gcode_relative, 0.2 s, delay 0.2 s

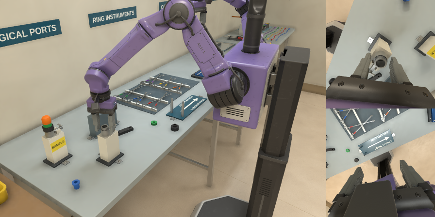R 359 -198 423, 0 0 -100, -34 -94 0, 94. L 467 404 147, 0 0 -100, 95 30 0, 47. Base. Camera -120 1047 671, 41 -78 -47, -89 -46 0

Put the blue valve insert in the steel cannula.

T2 G91 G1 X0.2 Y31.6 Z-9.9 A0.0 B0.0 C0.0 S50.1
